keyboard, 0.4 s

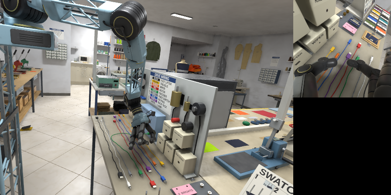R 70 452 815, 46 73 -51, -57 -19 -80, 25, tips 0 -25 158, 30 124 157, 0 23 160, -30 124 158. Base. Camera 565, 3 24 97, 99 -11 0

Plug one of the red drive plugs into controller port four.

> d29 f12 s61 k1 e16 l1
